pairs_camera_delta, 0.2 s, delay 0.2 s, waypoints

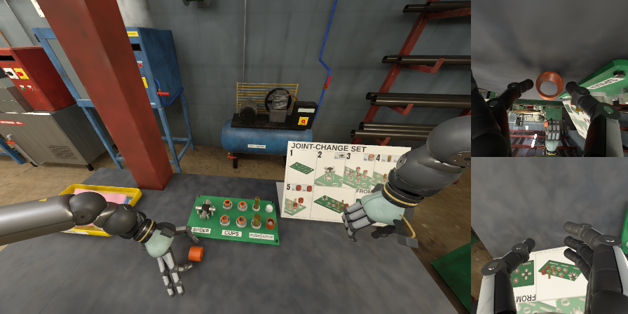R 357 206 436, 0 79 61, -97 -14 18, 42, tips 0 -30 145, 23 29 147, 0 29 146, -23 29 147. L -140 304 502, 69 61 38, 9 -60 79, 48, tips 0 34 145, 23 -102 129, 0 -32 146, -23 -102 129. Base. Head 6 37. Camera 560, 0 -79 -61

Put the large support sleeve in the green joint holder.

R: position x=+1 y=+0 z=+0 rotation rx=+0.0 ry=+0.0 rz=+0.1 grip=+1 thumb thumb_x=+0 thumb_y=+0 thumb_z=+0 index index_x=+0 index_y=+0 index_z=+0 middle middle_x=+0 middle_y=+0 middle_z=+1 ring ring_x=+0 ring_y=+0 ring_z=+0 | L: position x=+3 y=+0 z=+0 rotation rx=+0.1 ry=+0.1 rz=+0.1 grip=-12 thumb thumb_x=+0 thumb_y=-5 thumb_z=+0 index index_x=+0 index_y=+0 index_z=+0 middle middle_x=+0 middle_y=+4 middle_z=+0 ring ring_x=+0 ring_y=+0 ring_z=+0 | base forward=-1 left=+1 turn_left=+0.0 | head pan=-0.1 tilt=+0.3
